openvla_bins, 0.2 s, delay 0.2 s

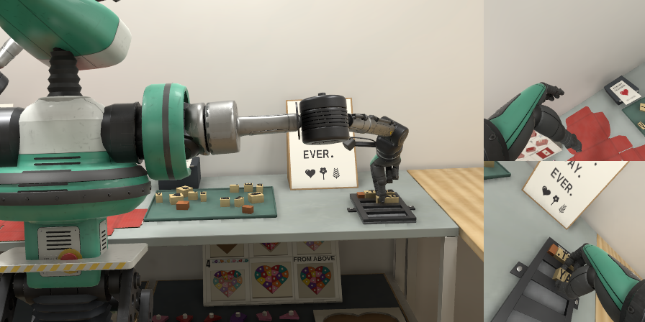R 367 91 1703, 10 97 24, 1 -24 97, 13, tips 15 27 125, 16 65 126, 7 45 63, -10 43 56, -22 42 51. L -400 -279 1771, 4 97 25, -1 25 -97, 96, tips 15 12 123, 21 -106 124, 4 -106 125, -13 -107 122, -28 -104 102. Base. Camera 551, -4 -97 -25

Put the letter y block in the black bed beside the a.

128 125 126 128 128 128 53 128 124 128 128 131 128 128 128 130 128 128 130 128 128 128 128 128 128 128 128 128 255 128 128 128 128 128 128 128 128 128 128 128 128 128 128 128 128 128 128
